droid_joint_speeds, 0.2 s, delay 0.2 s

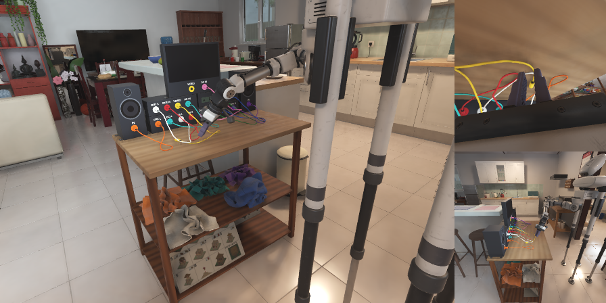R joints 46 93 -108 125 56 -51 52, 700 172 854, 41 34 -85, -64 77 0, 14. Torso joints 658. Base. Camera -242 671 1209, 77 -51 -39, -57 -82 -5

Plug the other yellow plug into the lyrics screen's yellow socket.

[-0.03, 0.00, -0.04, -0.09, 0.08, 0.12, -0.19, 0.87, 0.000, 0.000, 0.000, 0.00]
